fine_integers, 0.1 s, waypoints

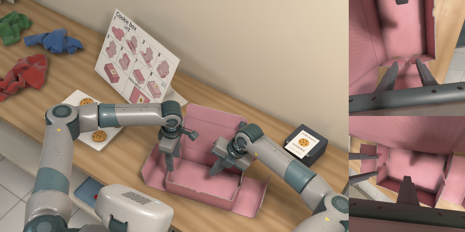R 627 -31 107, 2 42 -91, -1 -91 -42, 0. L 640 121 83, 2 -1 -100, -100 1 -2, 52. Base. Camera -402 -285 1581, 62 24 -75, 34 -94 -2
62672,-3068,10675,-27060,209,-186,0,64000,12091,8319,-22081,22228,-266,5215,0,0,0

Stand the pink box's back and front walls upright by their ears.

63239,-7643,14675,-28016,252,-26,0,63956,12164,6938,-22154,22365,6,5339,2,-48,0
